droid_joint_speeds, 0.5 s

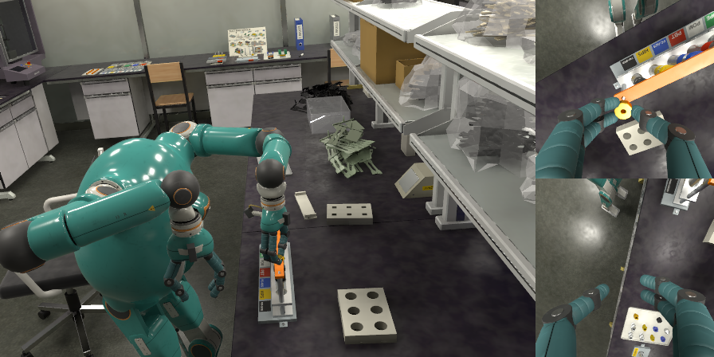R joints 81 104 -50 114 112 -100 3, 360 -398 1100, 0 0 -100, 85 53 0, 42, tips 0 -30 146, 12 29 146, -12 29 147. L joints 106 15 -68 72 -88 96 156, 444 -115 1009, 0 0 -100, 22 98 0, 15, tips 0 16 145, 12 -15 146, -12 -16 146. Torso joints 470. Base. Camera 771 -1092 1702, -30 86 -42, 95 29 -8

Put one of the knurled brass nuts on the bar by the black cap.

[0.00, 0.00, 0.00, 0.00, 0.00, 0.00, 0.00, 0.67, 0.000, 0.000, 0.000, 0.000, 0.000, 0.000, 0.000, 0.000, 0.000, -0.04, 0.00, -0.02, 0.03, -0.03, -0.05, 0.15, 1.00, 0.000, 0.000, 0.000, 0.000, 0.000, 0.000, 0.000, 0.000, 0.000, 0.000, 0.000, 0.000, 0.000]
